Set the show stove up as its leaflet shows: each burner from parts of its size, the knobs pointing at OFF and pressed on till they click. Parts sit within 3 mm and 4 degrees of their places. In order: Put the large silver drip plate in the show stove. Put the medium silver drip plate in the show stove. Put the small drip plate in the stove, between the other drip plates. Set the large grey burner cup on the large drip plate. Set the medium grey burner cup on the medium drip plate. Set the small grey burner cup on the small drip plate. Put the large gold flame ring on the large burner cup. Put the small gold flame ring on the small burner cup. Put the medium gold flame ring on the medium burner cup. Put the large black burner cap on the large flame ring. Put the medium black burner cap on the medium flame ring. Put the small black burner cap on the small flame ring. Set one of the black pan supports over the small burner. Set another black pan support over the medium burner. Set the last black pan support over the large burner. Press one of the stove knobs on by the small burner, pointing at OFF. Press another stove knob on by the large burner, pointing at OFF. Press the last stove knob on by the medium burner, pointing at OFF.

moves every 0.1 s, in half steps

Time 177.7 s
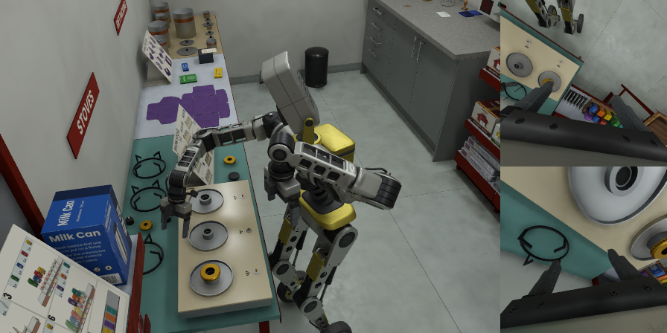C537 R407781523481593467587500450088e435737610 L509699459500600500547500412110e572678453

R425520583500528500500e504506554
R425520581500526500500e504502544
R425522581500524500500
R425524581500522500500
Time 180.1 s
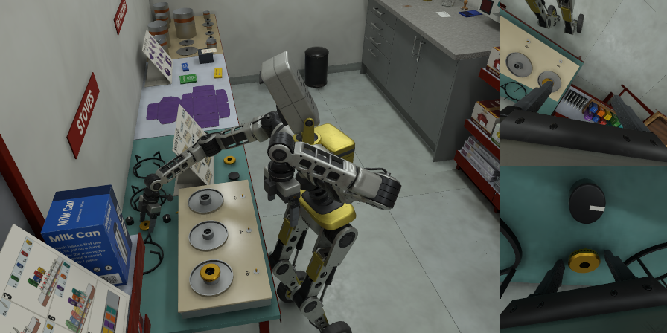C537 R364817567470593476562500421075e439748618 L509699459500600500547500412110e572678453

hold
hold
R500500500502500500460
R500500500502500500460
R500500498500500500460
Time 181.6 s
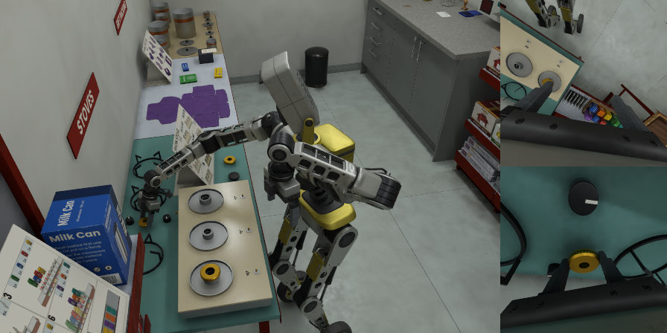C537 R365810567470593477562500421054e439746621 L509699459500600500547500412110e572678453

R537416479
R553416470
R567424464
R577432459e499474522
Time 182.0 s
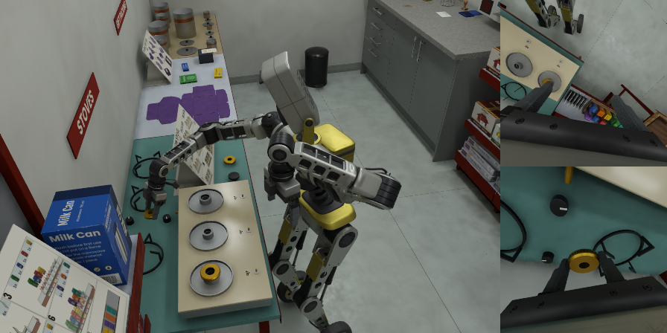C537 R378792560470592477562500421054e439740629 L509699459500600500547500412110e572678453

R581438459e499476516
R585444459e496480504
R587448457e496482498
R591454457
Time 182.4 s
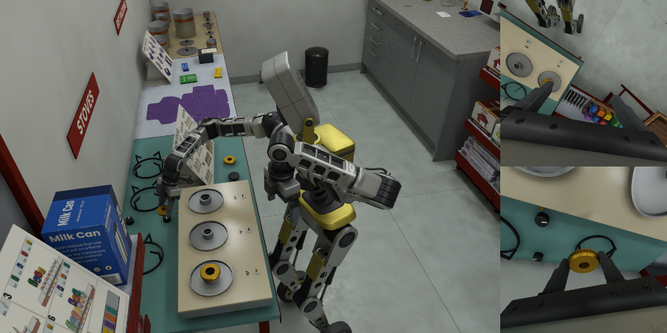C537 R394781552470592477561500421054e438736631 L509699459500600500547500412110e572678453

R593458457500500498500
R595464457
R594470455
R596482453
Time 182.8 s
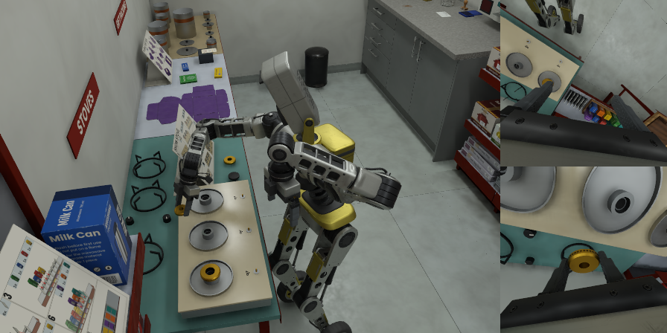C537 R414773543470593477561500421054e437734626 L509699459500600500547500412110e572678453

R598496452
R593518459e494508450
R581536465
R555542476
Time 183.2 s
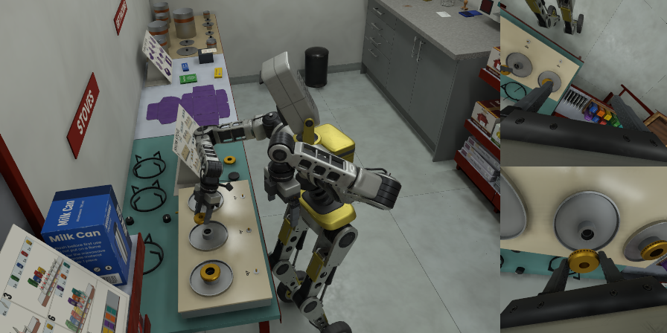C537 R435778533470593477561500421054e435736616 L509699459500600500547500412110e572678453

R530540487
R512528494
R504514498
hold
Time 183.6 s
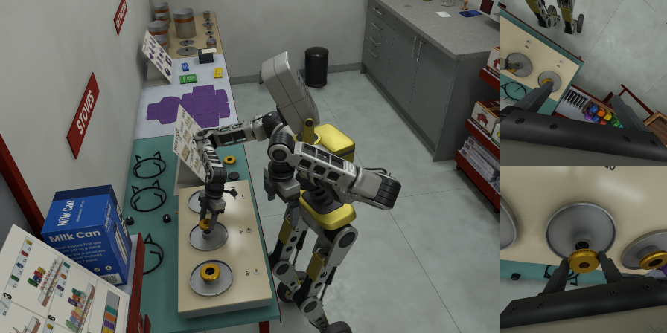C537 R438783531470593477561500421054e436740614 L509699459500600500547500412110e572678453

R500500500
hold
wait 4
R500510500
R500522502
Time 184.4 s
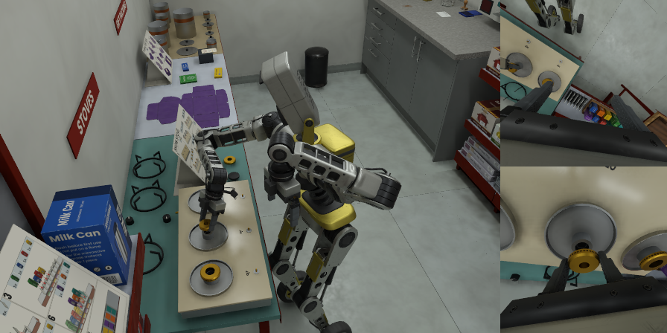C537 R438784531471593477562500421054e436740614 L509699459500600500547500412110e572678453

R502528502
R502526500
R500520500
R500518500
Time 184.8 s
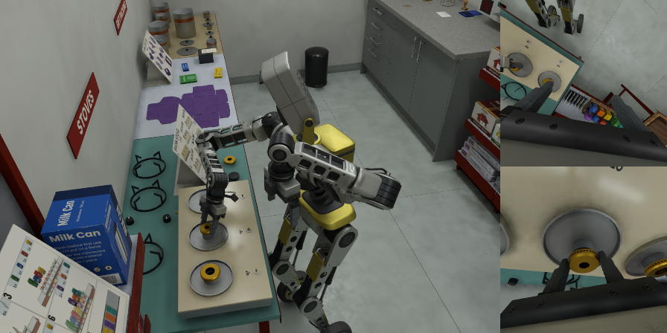C537 R438789532470593477562500421054e437743614 L509699459500600500547500412110e572678453

R500516500
R500510500
R500504500
hold
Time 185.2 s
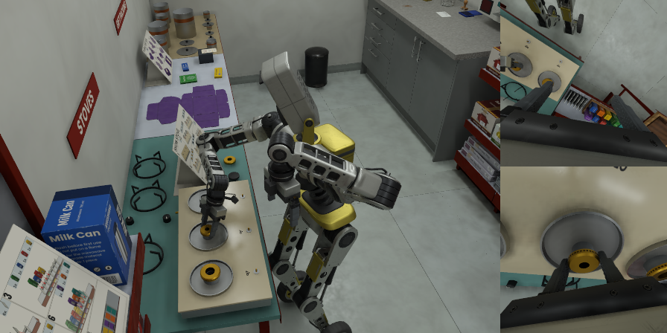C537 R438792532470593477562500421054e437744614 L509699459500600500547500412110e572678453

hold
R500500500500500500518
hold
hold
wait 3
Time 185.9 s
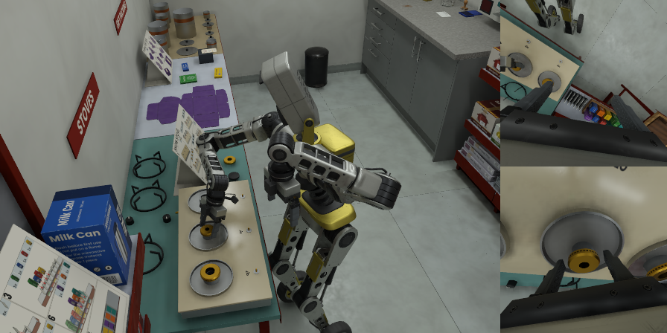C537 R438792532470593477561500421072e437744614 L509699459500600500547500412110e572678453

R500478502500500500510
R498454508
R493438530
R488434558502500500500e496458554
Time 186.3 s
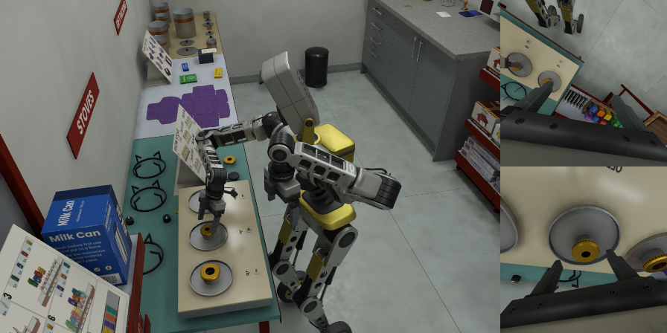C537 R437783535470593477562500421082e437741617 L509699459500600500547500412110e572678453

R483442581502500498500
R481458591504500496500
R479474597504500494500
R480484601504500494500
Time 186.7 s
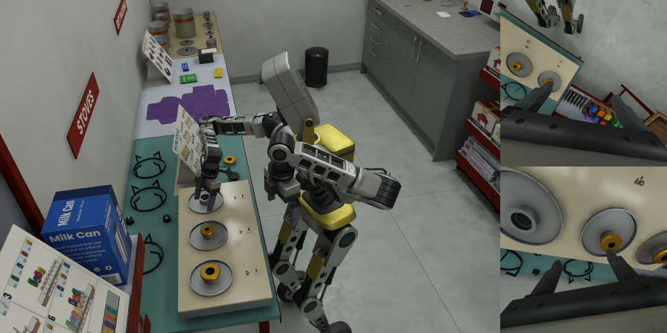C537 R433773554473594479562500421082e440734636 L509699459500600500547500412110e572678453

R482492605506500494500
R484494605508500494500
R488496605508500492500
R492496604506500492500
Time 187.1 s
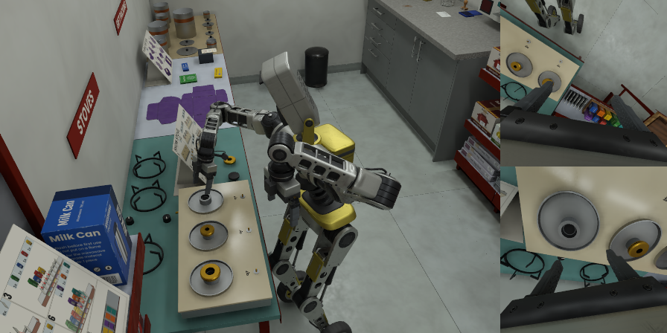C537 R430772574477596482562500421082e451729657 L509699459500600500547500412110e572678453

R496498606506500492500
R500500606508500492500
R506502606508500492500
R512504606508502492500
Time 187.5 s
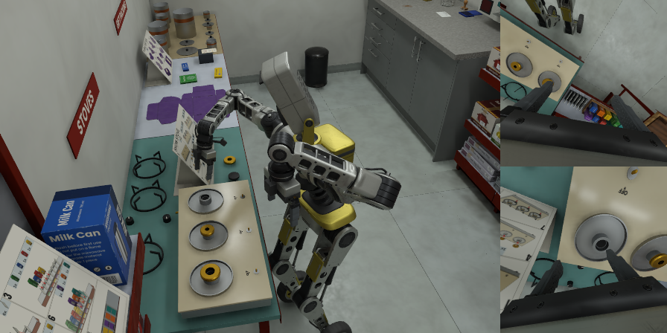C537 R430771600484598487562500422082e469722673 L509699459500600500547500412110e572678453

R520508603508502492500
R524512603508500492500e587474537
R528514601508500492500e587478529
R530518601506500492500
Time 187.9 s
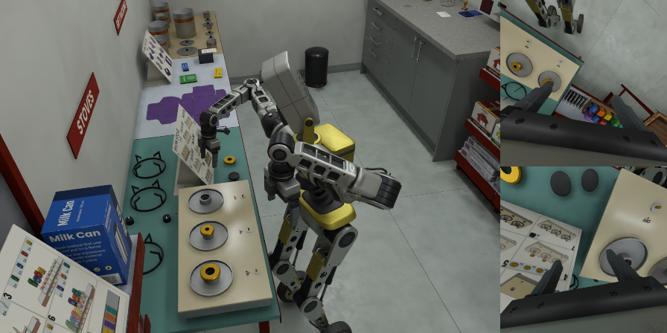C537 R435774623489599492562500421082e489716681 L509699459500600500547500412110e572678453

R534522599506500492500
R534524599506500494500
R531528597506500494500
R529532597506500494500
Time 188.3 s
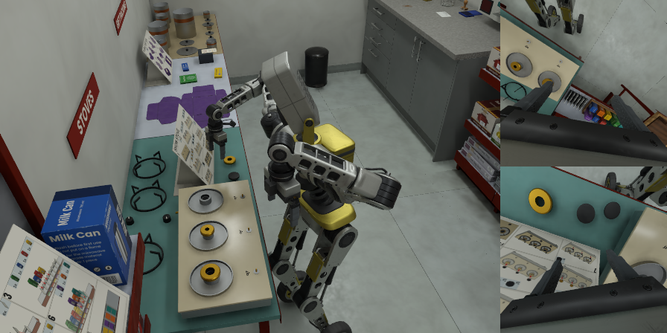C537 R442779645495600496562500421082e506710683 L509699459500600500547500412110e572678453

R527536595506500494500
R527542593506500496500e536496497
R525550589504500496500e528502499
R521558583504500496500e510502500
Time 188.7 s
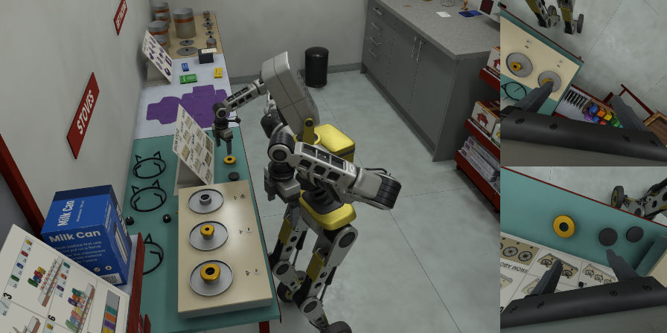C537 R448789665499600499562500421082e514708683 L509699459500600500547500412110e572678453

R517568571e500510502
R512572560
R507560540
R505542522
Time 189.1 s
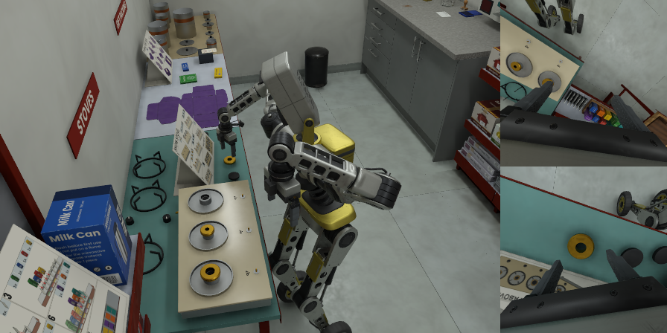C537 R451803678500600500562500421082e513711683 L509699459500600500547500412110e572678453

R502524510
R500512504
hold
hold
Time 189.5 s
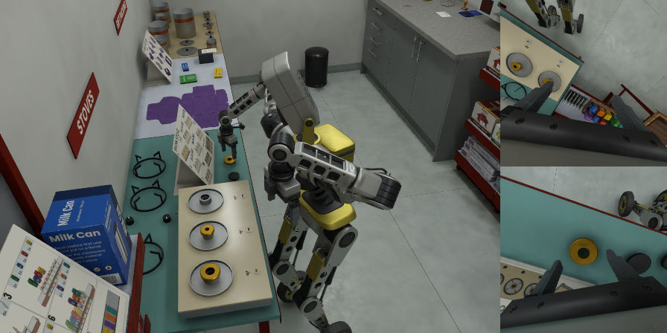C537 R452807679500600500562500421082e511711683 L509699459500600500547500412110e572678453

hold
hold
R500512500
R500526500
R500538500
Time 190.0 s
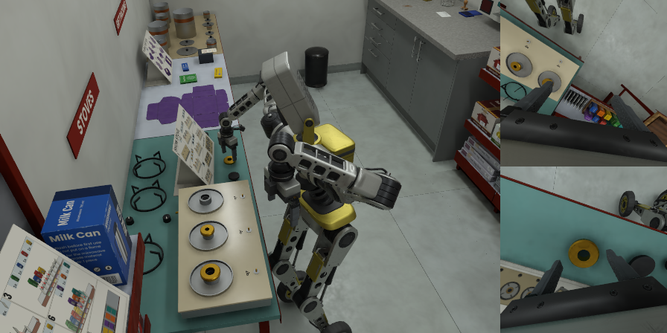C537 R451811679500600500562500421082e510712683 L509699459500600500547500412110e572678453

R500540500
R500534500
R500526500
R500514500
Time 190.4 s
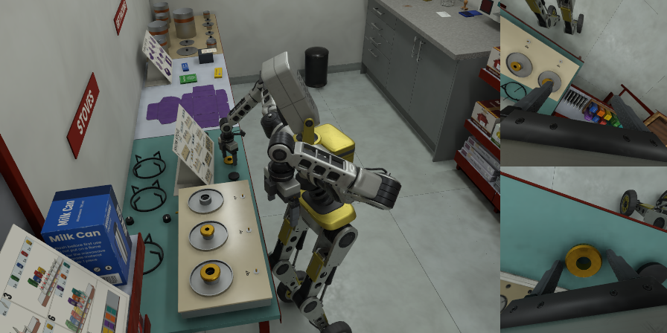C537 R452817679500600500562500421082e505714684 L509699459500600500547500412110e572678453

R500504500
hold
hold
R500500500500502498460
R500500500500502498460
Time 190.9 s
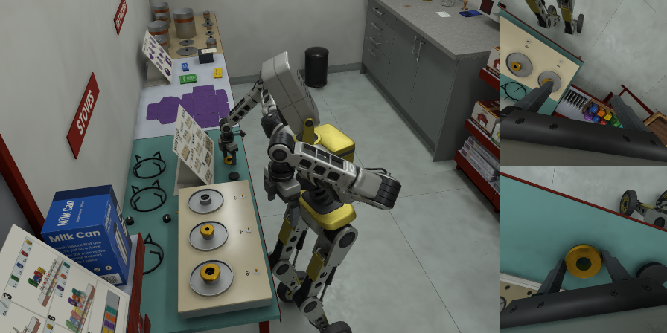C537 R451818679500600500561500421062e505714684 L509699459500600500547500412110e572678453

R500500500500500500460
R500500500500500500490
R500500500500500500490
R500500500500500500490
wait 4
R500476498
R496450490e526488499
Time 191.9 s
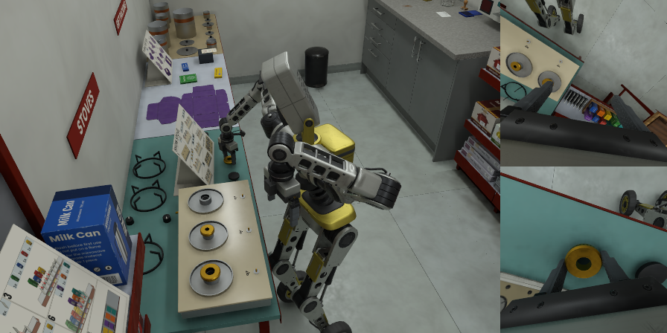C537 R451816679500600500561500421062e506714684 L509699459500600500547500412110e572678453

R489434466e526488499
R480432439
R473446417
R471464403
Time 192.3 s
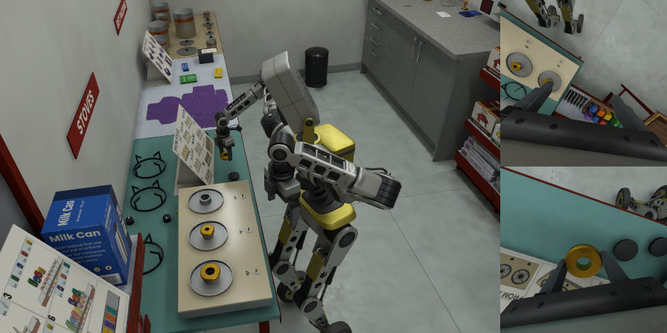C537 R448803670500600500561500421062e508711683 L509699459500600500547500412110e572678453

R468472397
R470476397
R472474399e440524494
R472470399e438528492
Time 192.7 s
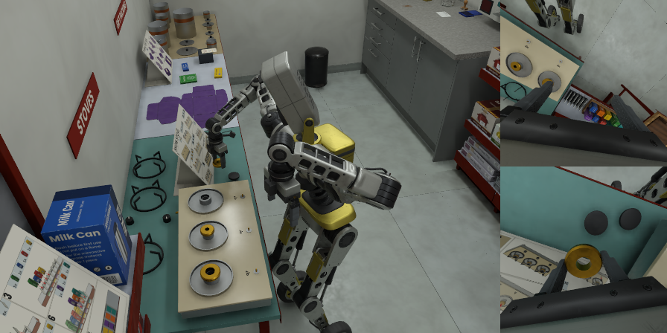C537 R441796645500600500561500421062e496714683 L509699459500600500547500412110e572678453

R474464399e431526486
R476460401e425524479
R476456403
R476454403
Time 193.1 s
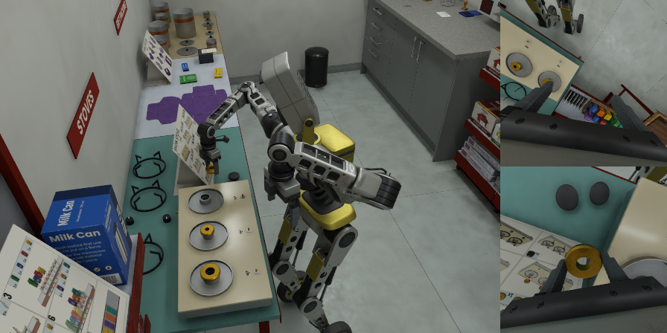C537 R435788623500600500561500421062e480720678 L509699459500600500547500412110e572678453

R476452403
R478454403
R478460403
R478470401
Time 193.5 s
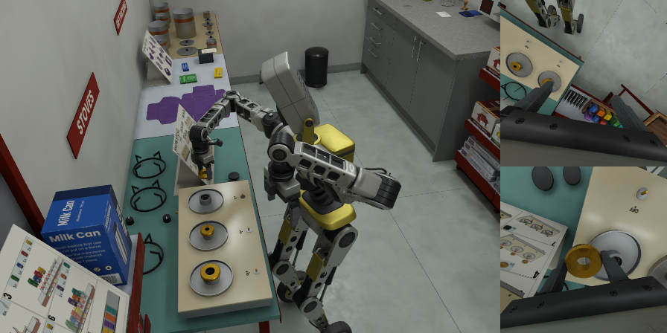C537 R431778601500600500561500421062e461725667 L509699459500600500547500412110e572678453

R478494401e423508423
R479518407
R486530434
R493534464
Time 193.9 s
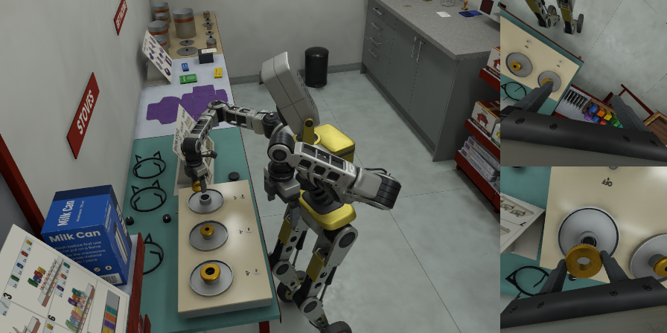C537 R427779583501600500561500421062e447727651 L509699459500600500547500412110e572678453

R497524486
R500512494
hold
hold
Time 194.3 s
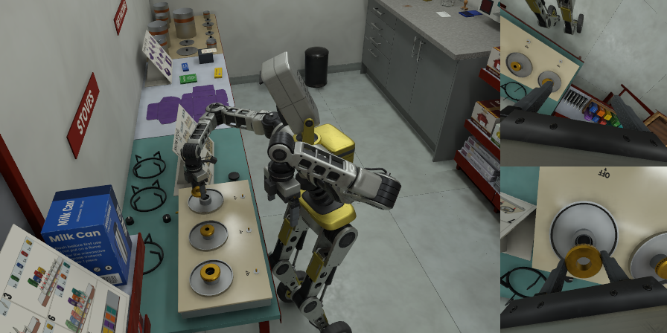C537 R426783580500600500561500421062e446729649 L509699459500600500547500412110e572678453

hold
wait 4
R508508504
R518518507
R520522509
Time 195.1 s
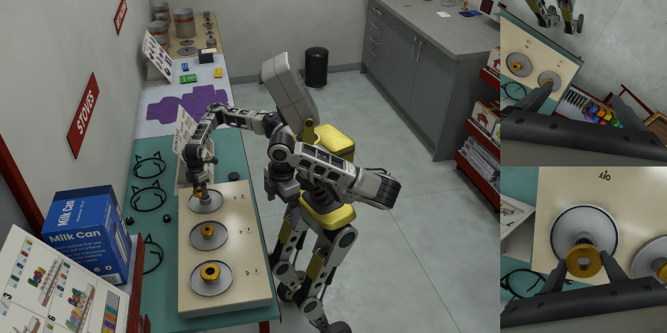C537 R428785581500600500561500421062e447729651 L509699459500600500547500412110e572678453

R518522507
R514522505
R508522504
R504518502
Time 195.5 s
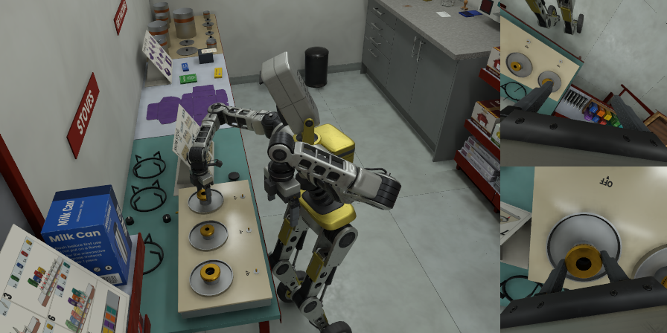C537 R431790582500600500561500421062e448731652 L509699459500600500547500412110e572678453

R502512500
R500506500
hold
hold
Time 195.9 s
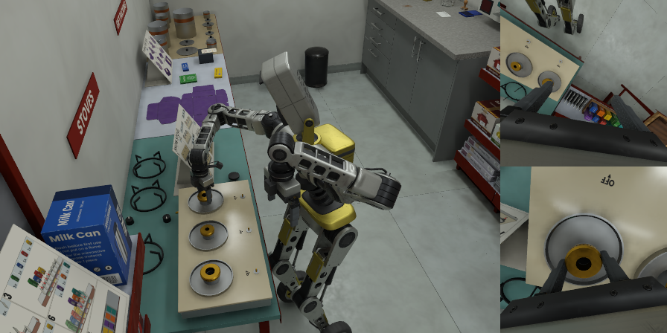C537 R431792582500600500561500421062e448731652 L509699459500600500547500412110e572678453

R500500500500500500518
hold
hold
hold
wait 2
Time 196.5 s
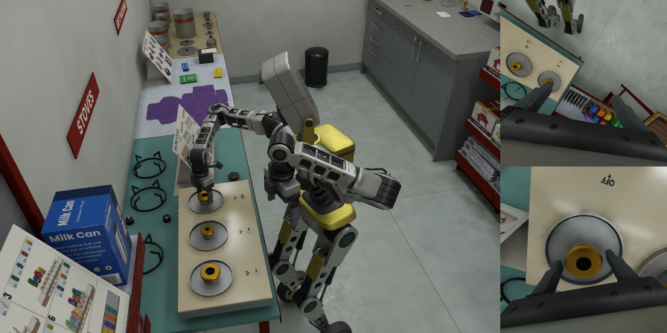C537 R431792582500600500561500421080e448731652 L509699459500600500547500412110e572678453

R500476502
R500450508500498500500
R505436532500490502500
R510438562498482502500
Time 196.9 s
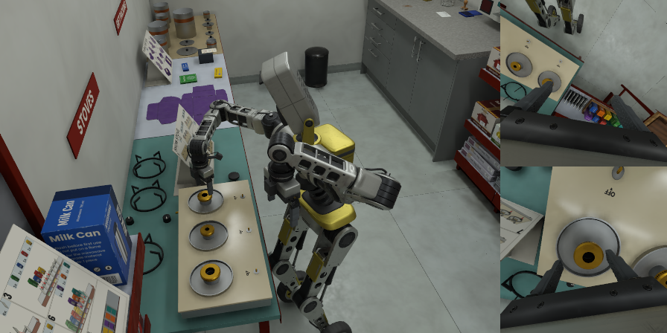C537 R432781587499600500565500424080e450728655 L509699459500600500547500412110e572678453

R515456586496466504500
R518478597494452504500
R520498601492442504500
R524512599492434504500
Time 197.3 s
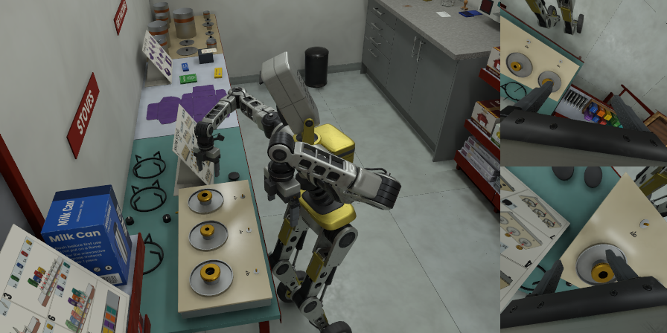C537 R436778609497600493588500453080e469722673 L509699459500600500547500412110e572678453

R529522593490430504500
R535528589488428502500e614478540
R541534585490428502500e603482526
R547540582490432500500e593482517
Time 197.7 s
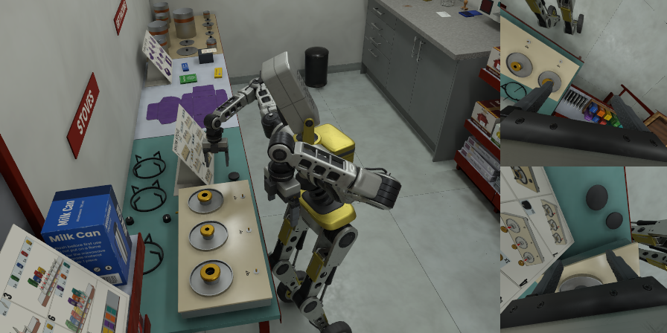C537 R444784628501599484600500505080e494717683 L509699459500600500547500412110e572678453

R553550580490438498500e580482509
R553556576492444498500e564488504
R546566566494454498500
R540572553496466498500
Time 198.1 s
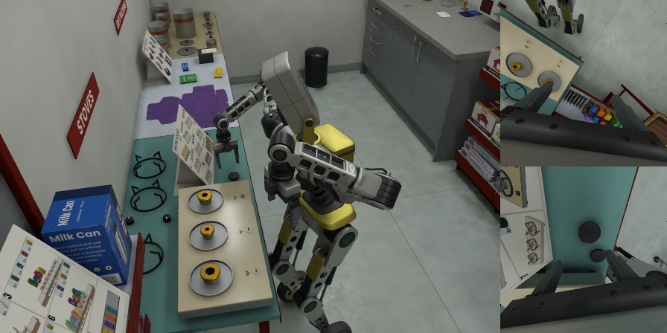C537 R455798643509598480591500542080e508714684 L509699459500600500547500412110e572678453

R527562535498480500500
R513548518
R504528506
R502512502
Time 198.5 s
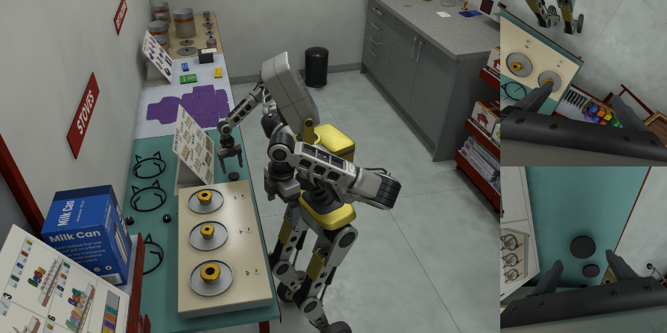C537 R458807647510597480588500547080e507714684 L509699459500600500547500412110e572678453

hold
hold
R498500500
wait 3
R500518502500500500494
